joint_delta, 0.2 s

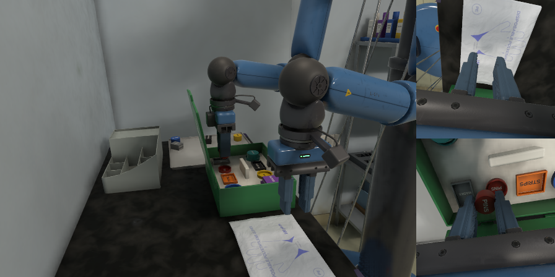R joints -25 5 97 -1 -102 26, 431 -51 100, 0 -1 -100, 1 100 -1, 29. L joints 13 -9 116 0 -107 -104, 367 282 122, 0 0 -100, 100 -2 0, 26. Torso joints 744. Base. Camera 581 717 432, -13 -93 -35, -99 16 -5

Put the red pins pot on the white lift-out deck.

R482513457503533518498 L500500501500500501500 B500500500
